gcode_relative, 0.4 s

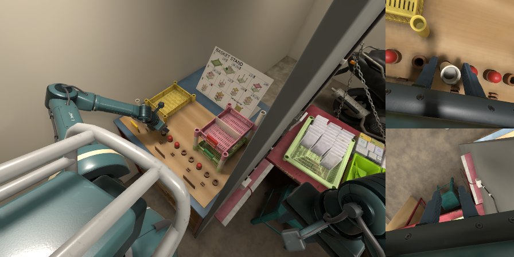R 359 -162 471, 0 0 -100, 0 100 0, 32. L 390 470 71, 43 4 -90, 15 -99 3, 44. Base. Camera 140 -69 897, 37 44 -82, 81 -59 5

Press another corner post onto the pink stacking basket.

T2 G91 G1 X-0.1 Y0.4 Z-2.7 A0.0 B0.0 C0.0 S3.8
